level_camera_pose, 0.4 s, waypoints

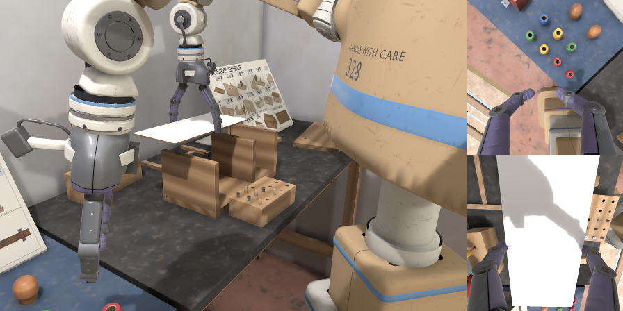R -93 239 845, 2 100 0, 82 -2 -57, 123, tips 0 -71 146, 0 69 147. L -152 245 335, -16 99 -4, -20 0 98, 34, tips 0 26 146, 0 -25 147. Base. Camera 430, 0 36 93, 100 0 0
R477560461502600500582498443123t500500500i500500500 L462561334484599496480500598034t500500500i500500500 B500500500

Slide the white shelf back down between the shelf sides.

R477559461502600500582498443108t500510502i500485504 Li500500499
